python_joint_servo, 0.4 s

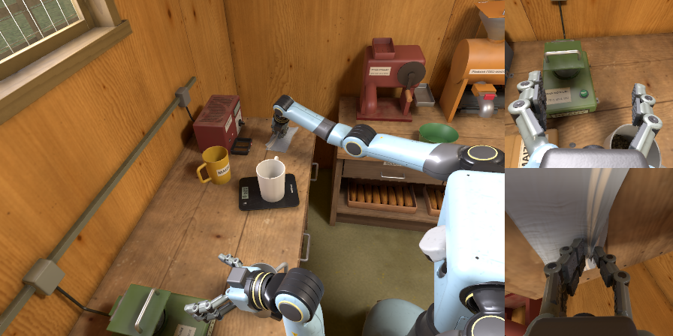R joints 84 17 27 -13 -81 -106, 748 -511 881, 28 -37 -88, 96 6 28, 12. L joints 56 25 123 25 -106 14, 600 324 1099, 89 0 -46, 0 -100 1, 104. Torso joints 288. Camera 329 547 1704, 36 -65 -67, -91 -40 -10
right.servo_j([1.464, 0.293, 0.468, -0.223, -1.421, -1.857])
right.gripper.move(0.012)
left.servo_j([0.980, 0.433, 2.143, 0.438, -1.842, 0.252])
left.gripper.move(0.104)
torso.move(0.288)

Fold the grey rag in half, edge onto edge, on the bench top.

right.servo_j([1.467, 0.293, 0.462, -0.225, -1.417, -1.851])
right.gripper.move(0.049)
left.servo_j([0.981, 0.431, 2.142, 0.436, -1.843, 0.251])
